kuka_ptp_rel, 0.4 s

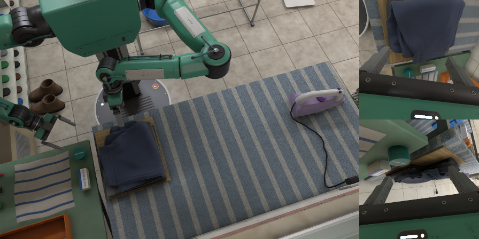R joints 0 94 -50 131 35 0 20, 373 -310 911, 48 62 -62, -79 62 0, 110. L joints 92 14 -94 125 67 -90 10, 427 -41 1060, 36 -8 -93, 91 -19 37, 110. Torso joints 709. Base. Camera 915 30 2037, -36 13 -93, 36 93 -1

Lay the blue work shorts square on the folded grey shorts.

R: PTP_REL {A1 0.00, A2 0.04, A3 -0.04, A4 -0.04, A5 0.00, A6 0.11, A7 0.00}
L: PTP_REL {A1 1.92, A2 7.39, A3 6.19, A4 -7.85, A5 18.61, A6 -1.69, A7 -16.08}
